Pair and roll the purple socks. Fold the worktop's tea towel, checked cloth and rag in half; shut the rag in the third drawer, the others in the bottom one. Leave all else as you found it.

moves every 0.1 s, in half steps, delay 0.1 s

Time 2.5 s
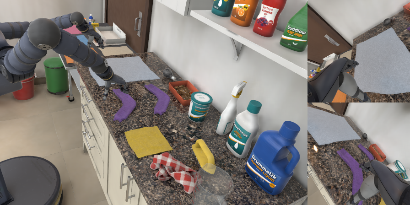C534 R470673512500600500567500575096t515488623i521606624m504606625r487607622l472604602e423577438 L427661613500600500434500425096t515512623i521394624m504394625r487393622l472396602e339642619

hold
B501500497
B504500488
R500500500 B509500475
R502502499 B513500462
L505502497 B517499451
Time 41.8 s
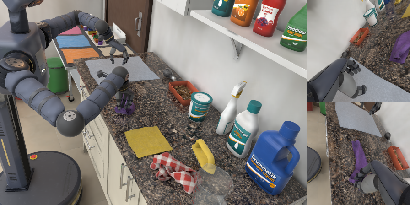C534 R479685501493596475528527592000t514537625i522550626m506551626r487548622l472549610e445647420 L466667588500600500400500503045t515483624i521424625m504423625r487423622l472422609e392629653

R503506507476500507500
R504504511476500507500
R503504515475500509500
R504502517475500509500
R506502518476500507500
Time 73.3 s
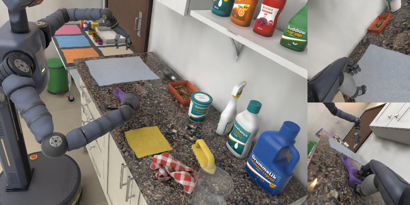C534 R487691515504582557505443582011t515532624i521558626m504558626r488562621l472560609e429671415 L467662634500600500400500494045t515483624i521424625m504423625r487423622l472422609e368630659

R499502504496500501500t500505500i500494500m500495500r500496500l500494500
R501500506496500501500t500505500i500494500m500494500r500496500l500494500
R501500506494500501500t500506500i500493499m500494500r500496500l500494500
Rt500507499i500493498m500494499r500496500
Rt500505499i500496499m500498499r500494500
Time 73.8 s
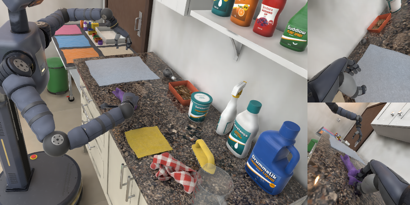C534 R487691516503584553506446584003t515535625i521552626m504552626r488556621l472551610e430670416 L467662634500600500400500494045t515483624i521424625m504423625r487423622l472422609e368630659

Rt501519494i499489496m501494497r500492500
Rt503531487i498482492m501491495
Rt505540480i497478489m501488493
Ri497478489
hold
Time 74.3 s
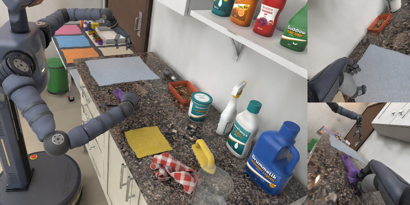C534 R487691516503585553506447585000t515537625i521551626m503551626r488547621l472549610e431670416 L467662634500600500400500494045t515483624i521424625m504423625r487423622l472422609e368630659

Rt505537481
Rm503489494
Rt505537481
Ri496477489
Rm502488494
hold
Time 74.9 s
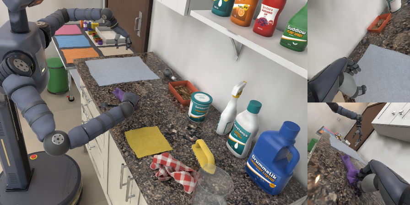C534 R487691516503585553506447585000t516538625i522551626m504551626r488547621l472549609e431670416 L467662634500600500400500494045t515483624i521424625m504423625r487423622l472422609e368630659

hold
hold
hold
hold
R499490504487498501500
R500482508475496500500
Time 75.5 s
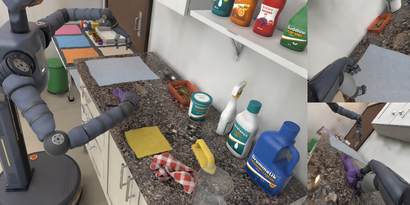C534 R487691516503587550505450586000t517538625i523551626m508551626r488547621l472549609e432668416 L467662634500600500400500494045t515483624i521424625m504423625r487423622l472422609e368630659

R502476511469494501500e542448514
R499478512467494500500
R502478511467494500500
R500480510469494501500
R500482510469494501500
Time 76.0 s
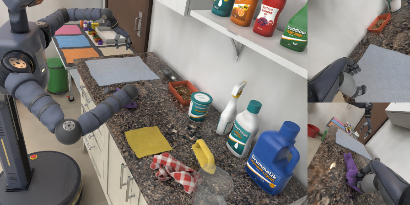C534 R487686518500597523501477597000t517537625i523551626m508551626r488547621l472549609e442656421 L467662634500600500400500494045t515483624i521424625m504423625r487423622l472422609e368630659

R499484512467494499500
R499484512467494499500
R499486512469494499500
R499488512469494499500
R499488512468494497500
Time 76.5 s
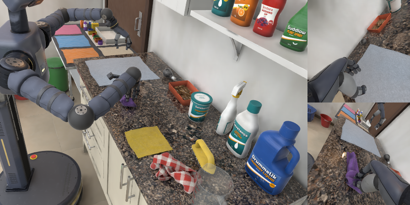C534 R487682520500600494495506600000t517538625i523551626m508551626r488547621l472549609e451647432 L467662634500600500400500494045t515483624i521424625m504423625r487423622l472422609e368630659

R499488512468494497500
R497490514470492497500
R497492514470492497500e522460555
R497492514468492497500
R497492514468494497500
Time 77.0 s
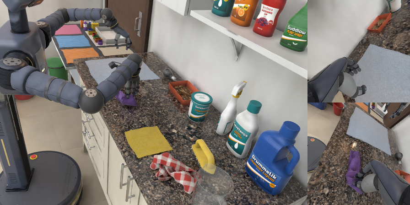C534 R487680522504595468490532594000t517538625i523551626m508551626r488547621l472549609e456639443 L467662634500600500400500494045t515483624i521424625m504423625r487423622l472422609e368630659

R497494514470494495500
R497496514470492495500
R497498512470492495500
R498498508482494498500
R499498504494498499500
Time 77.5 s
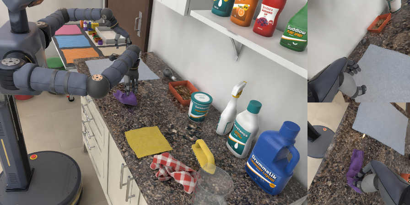C534 R486678525510582444485557581000t517538625i523551626m508551626r488547621l472549609e459631460 L467662634500600500400500494045t515483624i521424625m504423625r487423622l472422609e368630659

hold
hold
hold
hold
R498508501484496496500
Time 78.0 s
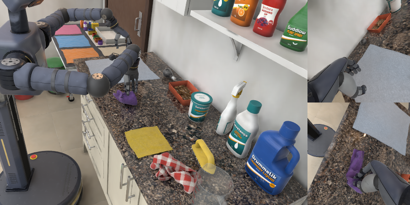C534 R486678525510582444486557581000t517538625i523551626m508551626r488547621l472549609e459631460 L467662634500600500400500495045t515483624i521424625m504423625r487423622l472422609e368630659

R497516503471492493500
R496516507467490492500
R496514507469490493500
R494514507473490494500
R495514505477490495500
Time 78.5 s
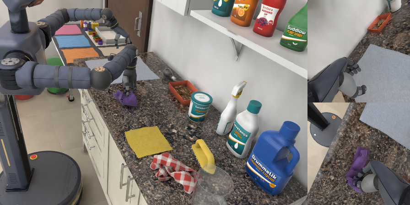C534 R486681525519565427484576563000t517538625i523551626m508551626r488547621l472549609e459630470 L467662634500600500400500494045t515483624i521424625m504423625r487423622l472422609e368630659

R495514505482490496500
R496512507486492497500
R494512509491492496500
R491510510493490496500
R489510514494490499500
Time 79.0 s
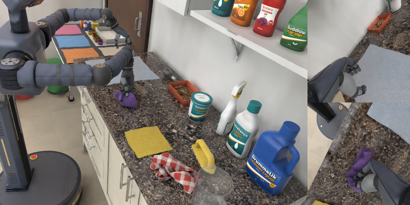C534 R485684527528553420483585551000t517538625i523551626m508551626r488547621l472549609e458630479 L467662634500600500400500494045t515483624i521424625m504423625r487423622l472422609e368630659

R488508518494490499500
R488508518496490499500
R488508518498492500500e496496518
R488508516500494500500
R490508516500494500500
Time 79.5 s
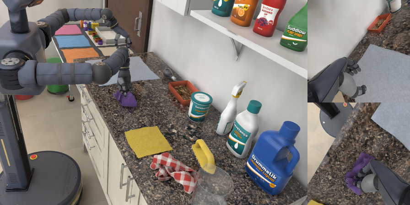C534 R482686532535550421479587546000t517538625i523551626m508551626r488547621l472549609e457631484 L467662634500600500400500494045t515483624i521424625m504423625r487423622l472422609e368630659

R490510516500494500500
R490508514
R494504507500498500500
R498502501
hold
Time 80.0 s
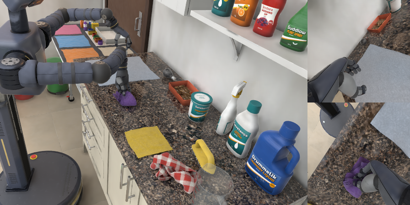C534 R480688535538550422478586545000t517538625i523551626m508551626r488547621l472549609e457631487 L467662634500600500400500494045t515483624i521424625m504423625r487423622l472422609e368630659

hold
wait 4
R500498500t503536482i496479490m497488494r500501500l500501500
R500496500502500500500t501520491i497492496m496497497r499508501l498508501
R500494500504500501500t499498498i499509500m496511499r499516501l498517501
R500494500505500503500t498486499i499518499m496521501r499521502l500523500
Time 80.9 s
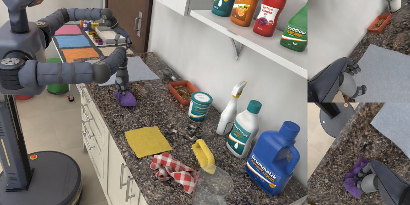C534 R480687535538551423477586546000t516539624i521554626m506554626r487554622l470556610e457631486 L467662634500600500400500494045t515483624i521424625m504423625r487423622l472422609e368630659

R498492501507500504500t499483500i500518499m498519500r501513500l502516499
R497492503511500505500m499511499r501508499l502506499
R493490511519500508500t500495500i500505500m500502498r501504499l501502499
R492490519526500512500m500499499
R492488519527500515500i500499500m500499500r500502500
